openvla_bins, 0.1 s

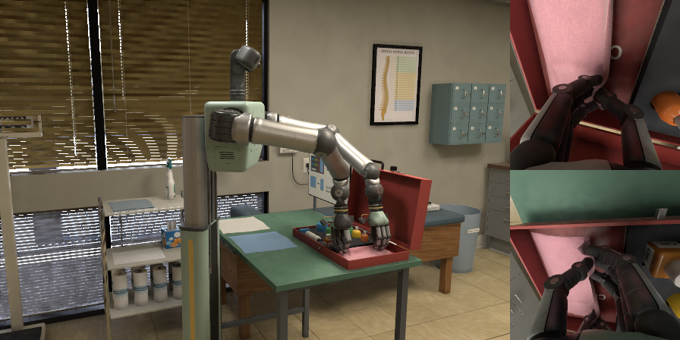R 362 324 1739, 5 100 1, -39 1 92, 0, tips 0 -11 145, 23 -4 144, 0 6 149, -23 -3 145. L 529 320 1793, 9 100 -4, -37 7 93, 0, tips 0 9 146, 23 2 145, 0 -8 149, -23 1 145. Base. Camera 631, 0 -99 -15

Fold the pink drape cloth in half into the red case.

128 129 129 128 128 128 0 128 128 128 128 128 128 128 128 128 128 128 128 127 129 128 128 128 128 0 128 128 128 128 128 128 128 128 128 128 128 128 128 128 128
